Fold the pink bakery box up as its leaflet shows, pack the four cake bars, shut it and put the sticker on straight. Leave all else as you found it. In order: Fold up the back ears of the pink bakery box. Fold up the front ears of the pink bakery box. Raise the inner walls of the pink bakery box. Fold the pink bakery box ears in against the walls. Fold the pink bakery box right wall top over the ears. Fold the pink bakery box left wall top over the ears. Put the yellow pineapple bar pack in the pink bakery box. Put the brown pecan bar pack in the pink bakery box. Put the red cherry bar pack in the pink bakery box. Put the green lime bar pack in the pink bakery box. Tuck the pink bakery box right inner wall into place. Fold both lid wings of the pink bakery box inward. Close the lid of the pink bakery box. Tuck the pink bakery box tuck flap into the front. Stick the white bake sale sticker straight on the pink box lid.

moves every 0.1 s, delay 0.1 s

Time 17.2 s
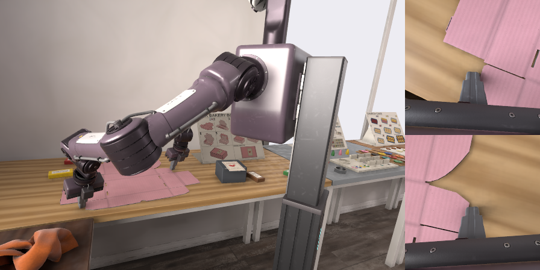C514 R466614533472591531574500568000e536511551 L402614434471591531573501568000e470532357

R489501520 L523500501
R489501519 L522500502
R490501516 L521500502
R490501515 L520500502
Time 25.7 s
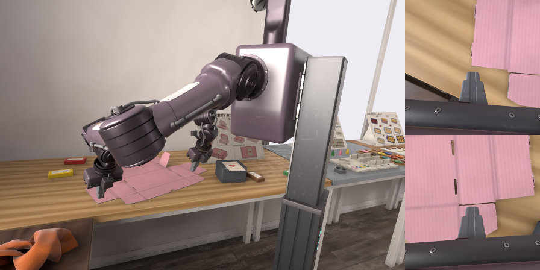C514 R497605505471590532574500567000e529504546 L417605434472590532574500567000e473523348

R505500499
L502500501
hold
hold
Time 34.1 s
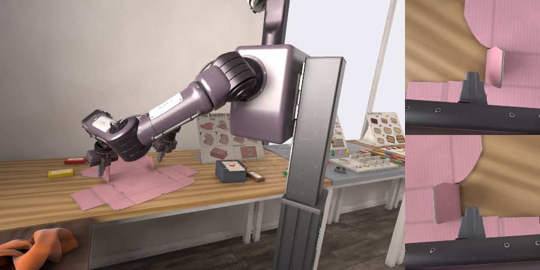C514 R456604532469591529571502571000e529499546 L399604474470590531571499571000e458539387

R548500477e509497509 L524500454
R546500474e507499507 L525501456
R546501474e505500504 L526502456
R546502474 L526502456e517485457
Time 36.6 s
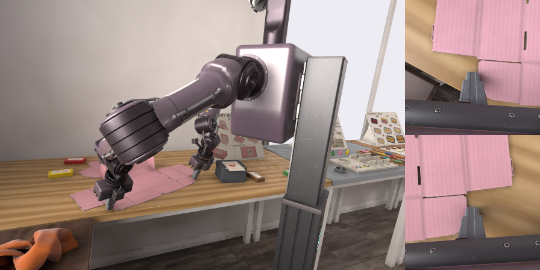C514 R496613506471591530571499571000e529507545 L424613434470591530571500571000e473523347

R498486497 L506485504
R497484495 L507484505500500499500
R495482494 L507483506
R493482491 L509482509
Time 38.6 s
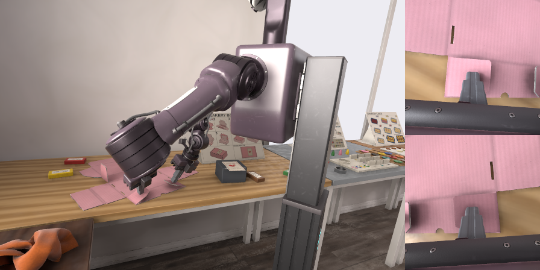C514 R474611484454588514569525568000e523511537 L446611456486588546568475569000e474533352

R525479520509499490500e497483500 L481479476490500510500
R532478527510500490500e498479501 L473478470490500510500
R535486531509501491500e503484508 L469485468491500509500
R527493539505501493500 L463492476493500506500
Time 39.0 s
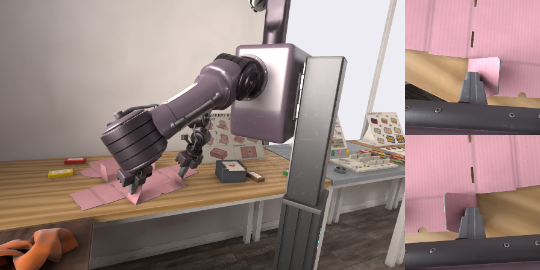C514 R485605493466590525570507571000e523504539 L437605445474591534570494571000e472524349

R516497545502500495500 L458497487496500502500
R508500548500500497500e534494534 L456500496497500499500
R505501547499500498500 L455501498
R504501547498500498500 L455501498498500499500
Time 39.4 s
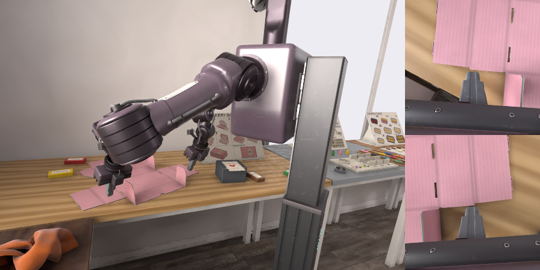C514 R491604513472592528571500570000e537500553 L417604440472592528571500571000e469527354

R504500546498500498500 L455500497498500498500
R504501546 L455500498498500498500
R504501545499500499500 L457501499498500499500
R503501537498500499500 L465500499
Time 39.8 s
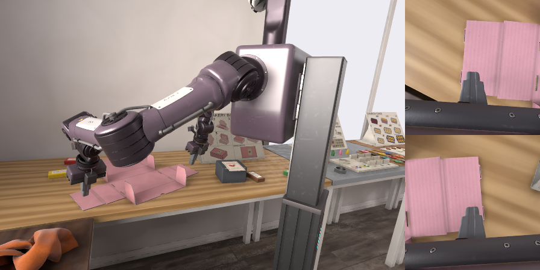C514 R492605534474593526571500571000e553497562 L396605438475593526571499571000e462531366

R502500528499500499500 L474499499499499500500
R502499514 L487499499
hold
L501499499500500500500
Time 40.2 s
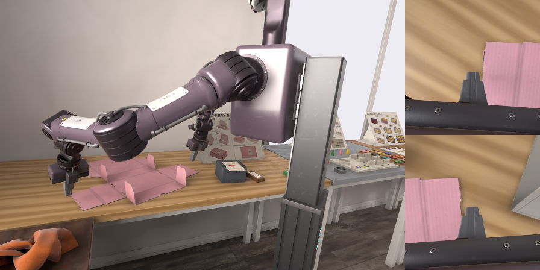C514 R492605544476594524571500571000e558496564 L387605438476594524571500571000e459531372

hold
R501500500
hold
hold
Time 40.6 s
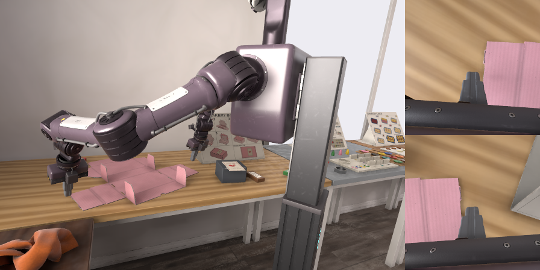C514 R492605544476594525571500571000e557496564 L387605438476594524571499571000e459531372

L502498501
R501500501
L501499501
hold
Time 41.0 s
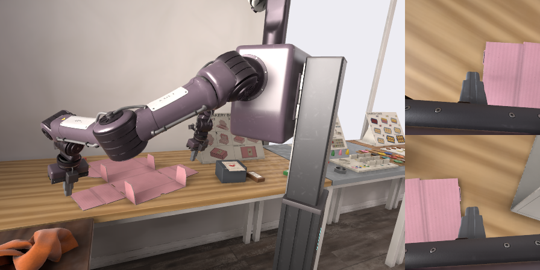C514 R492605544476594525571500571000e558496564 L387605438476594524571500571000e459531372

hold
hold
R501510498499500500500 L502509501500501501500
R499520496 L502520502
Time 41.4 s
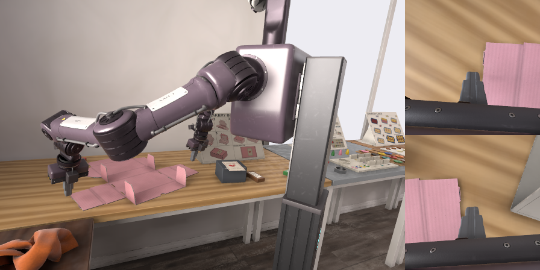C514 R492607543476594524571500571000e557497564 L387607439476594524571500570000e459532373

R499519497 L502519502
R499512498 L502511501
R499506498 L504506502
R499503497 L506503502
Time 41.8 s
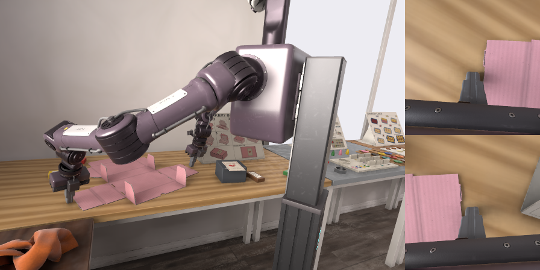C514 R491614542476594524571500571000e554501563 L387614440476594524571500570000e460534374

R497501496 L506501504
R496500496 L505499504
R497498497 L505497504
R499497498 L503496502
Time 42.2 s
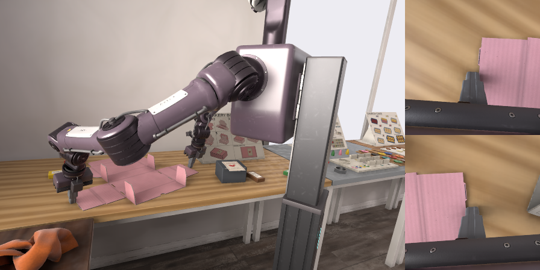C514 R489614541476594524571500571000e552502562 L389614441476594524571500570000e460534374

R500495498 L503494502
R499492498 L503492502
R499489498 L504489502
R498487497 L504487503
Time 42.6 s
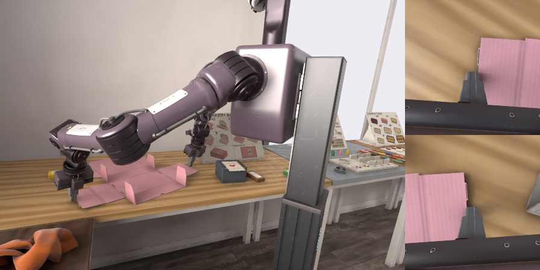C514 R489611541476594524571500570000e552500562 L389611441475594524571501571000e460534373

R497485496 L506485505
R495483494 L507483506
R493482492 L509483508
R491482490 L511483510
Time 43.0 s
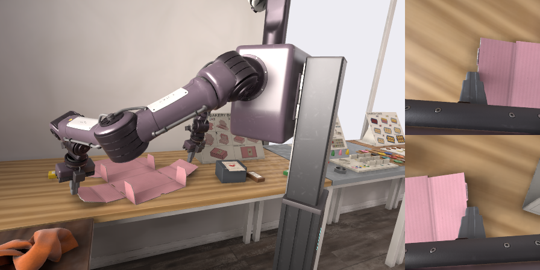C514 R488605539477594524571499570000e552498562 L390605442475594524571501571000e460532372

R489484488 L513485512
R490487489 L512489511
R502500501 L500500499
R514513513 L488512488
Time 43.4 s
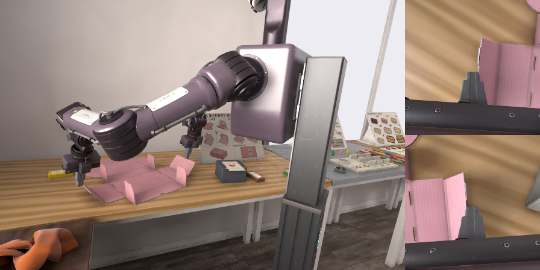C514 R484599536476594524571500571000e549495561 L393599446475594524571501570000e459531372

R517522515 L487521486
R514525512 L491524490
R508523506 L495523494
R503517501e495508497 L500518497
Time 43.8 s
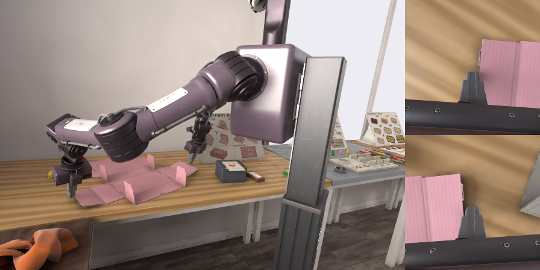C514 R490610542476594524571500571000e555499563 L388609441476594524571500570000e459532373

R498508497e491503496 L505508502
R495499494 L508499506
R494489493 L508488507
R494480493 L508479507
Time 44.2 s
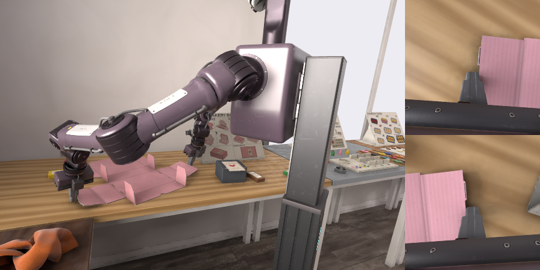C514 R489611540476594524571500570000e552501562 L390611442475594524571500570000e460533373

R491477490 L511477510
R489479488 L513479512
R487483487 L515483513e499503505
R486486486 L515487514
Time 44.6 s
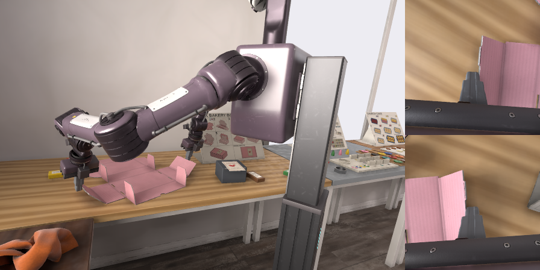C514 R484602536476594524571500570000e549497561 L394602446475594524571501570000e460532372

R487491486 L515492514
R487495486 L515495514
R485493484 L518494516
R482488482 L521489518
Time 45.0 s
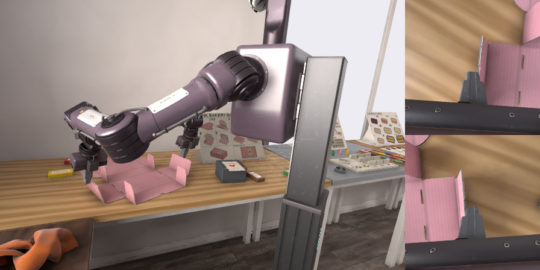C514 R479599531476594524571500571000e545497558 L399599451475594524571500571000e460533373

R482483481e479493486 L521482519
R482479481e480490485 L521479519e494496511
R481481479 L522481520e491490511
R479485478 L523485521e489487512
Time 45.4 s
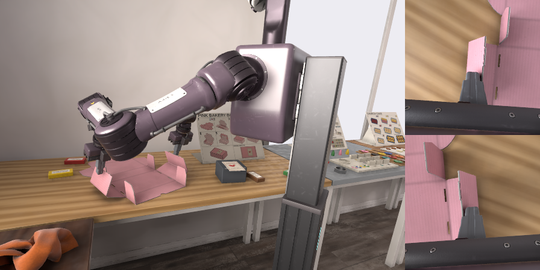C514 R470591521476594524571500570000e534493550 L409591461475594524571500570000e457531377

R479490478 L523490521e489487513
R481495480 L521496520e491490513
R490508489 L514507512500500500500e495494508
R499519498 L505519503e500501503
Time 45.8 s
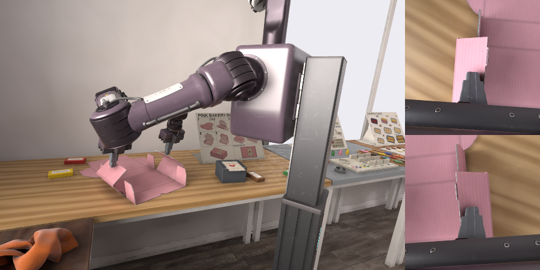C514 R462590513476594524571500570000e527494543 L417590469475594524571500570000e454527381

R507526505 L496526495
R511529510 L491528490
R512529510 L491529490
R510524509 L493525491
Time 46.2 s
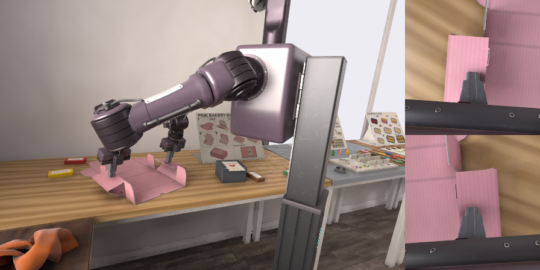C514 R465602516476594524571500571000e528500545 L413602465475594524571500570000e456529378

R506501504 L498500494
R503475499 L502474498
R502463497 L504462500
R502463497 L505463500
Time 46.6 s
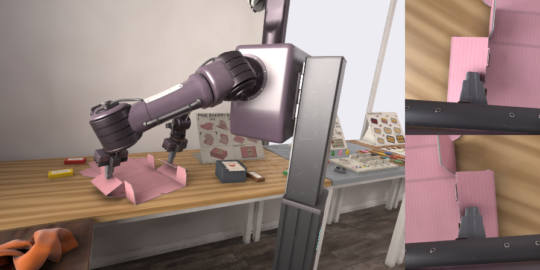C514 R466596517476594524571500571000e530497547 L413595464475594524571500570000e455527377

R501469498e501482500 L504469500
R501477499 L502477500e495490504
R501488499 L502488500e496492503
hold
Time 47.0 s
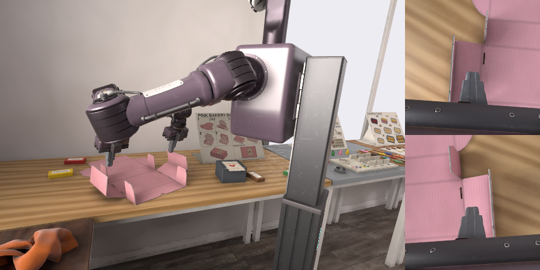C514 R466586516476594524571501571000e531491547 L414586464475594524571500570000e454523377

hold
hold
R509499491 L507499505500491497540e495496510
R517500481501500501500e494494493 L513500510500482494540e491492519
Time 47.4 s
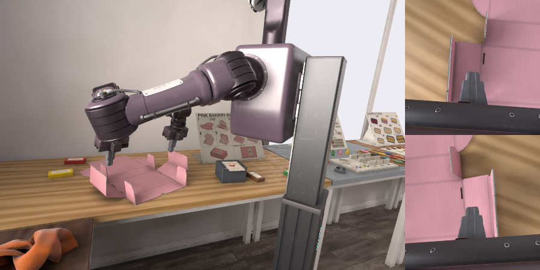C514 R468585514476594524571500571000e531491547 L415586465476594523567499574000e452522378

R522500475502500502500e490489488 L517500514501475492540e490489525
R525500470502500502500e486487483 L520500515501470490540e490487528
R527501468502500502500e484486478 L521500516501468490540e490484531
R528501468502500501500e482484473 L522501516500468490540e491483531
